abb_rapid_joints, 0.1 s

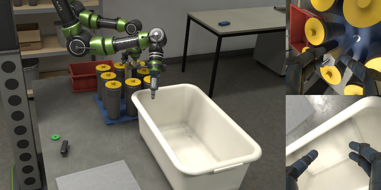R joints 25 14 90 -41 -101 -99, 478 -481 333, -1 1 -100, 43 90 0, 61, tips 0 -39 145, 12 39 147, -12 38 146. L joints -39 26 65 6 -82 145, 490 -68 278, -14 48 -87, 25 -83 -50, 29, tips 0 23 146, 12 -23 146, -12 -23 147. Torso joints 844. Base. Camera -24 -1627 1038, 32 80 -50, 94 -35 4
T_ROB_R: MoveAbsJ [24.6,14.1,90.1,-40.9,-101.5,-99.0], vmax, fine, tool0;
T_ROB_R: g_MoveTo 60.8;
T_ROB_R: Set_thumb [0.0,-39.4,145.0];
T_ROB_R: Set_index [11.5,38.7,146.7];
T_ROB_R: Set_middle [-11.5,38.3,146.3];
T_ROB_L: MoveAbsJ [-38.6,25.7,64.7,5.8,-82.0,144.8], vmax, fine, tool0;
T_ROB_L: g_MoveTo 28.8;
T_ROB_L: Set_thumb [0.0,23.1,145.5];
T_ROB_L: Set_index [11.5,-22.9,146.3];
T_ROB_L: Set_middle [-11.5,-22.8,146.9];
Set_torso [843.6];
Set_base [0.0,0.0,0.0];

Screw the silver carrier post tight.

T_ROB_R: g_MoveTo 61.3;
T_ROB_R: Set_thumb [0.0,-39.1,144.9];
T_ROB_R: Set_index [11.5,39.0,146.7];
T_ROB_R: Set_middle [-11.5,38.6,146.3];
T_ROB_L: MoveAbsJ [-39.2,24.6,66.3,6.7,-83.3,137.8], vmax, fine, tool0;
T_ROB_L: g_MoveTo 24.8;
T_ROB_L: Set_thumb [0.0,17.9,143.0];
T_ROB_L: Set_index [11.5,-19.8,145.3];
T_ROB_L: Set_middle [-11.5,-18.7,144.9];
Set_base [0.0,0.1,0.0];
